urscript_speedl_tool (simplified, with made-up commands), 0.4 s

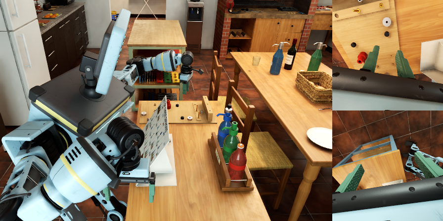R -91 583 522, 0 100 -1, -100 0 3, 110. L 134 725 1485, 1 100 0, -37 0 -93, 36. Base. Camera 941, 1 50 86, 100 -2 0

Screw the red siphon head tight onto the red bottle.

right: speedl(in_tool([0.000, 0.000, 0.000, 0.00, 0.00, 0.00]), a=5)
right: rq_move(0)
left: speedl(in_tool([-0.157, -0.152, 0.074, 0.00, 0.00, -1.25]), a=5)
left: rq_move(171)
set_base([0.000, 0.000, 0.000])
